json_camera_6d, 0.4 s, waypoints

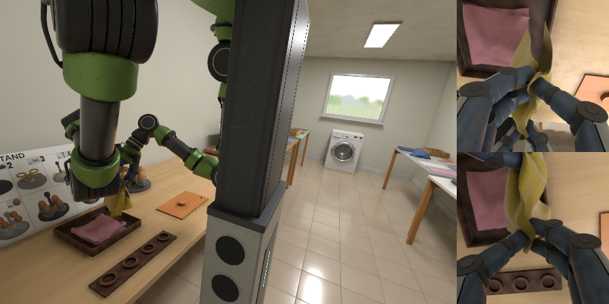R -398 113 830, -31 89 34, 45 -17 88, 0, tips 0 -11 146, 12 3 147, -12 2 147. L -478 100 863, 10 98 18, 37 -20 91, 0, tips 0 5 145, 12 -6 147, -12 -4 148. Base. Camera 1381, 11 -96 -26
{"right": {"position": [-0.398, 0.113, 0.830], "rotation": [-0.836, -0.424, 0.348, 0.452, -0.173, 0.875], "gripper": 0.000, "thumb": [0.000, -0.011, 0.146], "index": [0.012, 0.003, 0.147], "middle": [-0.012, 0.002, 0.147]}, "left": {"position": [-0.478, 0.100, 0.863], "rotation": [-0.922, 0.022, 0.385, 0.374, -0.200, 0.906], "gripper": 0.000, "thumb": [0.000, 0.005, 0.145], "index": [0.012, -0.006, 0.147], "middle": [-0.012, -0.004, 0.148]}, "base": [0.000, 0.000, 0.000]}

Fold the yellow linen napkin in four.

{"right": {"position": [-0.388, 0.111, 0.860], "rotation": [-0.833, -0.423, 0.355, 0.458, -0.169, 0.873], "gripper": 0.000, "thumb": [0.000, 0.001, 0.140], "index": [0.012, -0.008, 0.142], "middle": [-0.012, -0.008, 0.143]}, "left": {"position": [-0.469, 0.098, 0.893], "rotation": [-0.921, 0.023, 0.389, 0.377, -0.198, 0.905], "gripper": 0.000, "thumb": [0.000, -0.006, 0.140], "index": [0.012, 0.004, 0.143], "middle": [-0.012, 0.007, 0.142]}, "base": [0.000, 0.000, 0.000]}
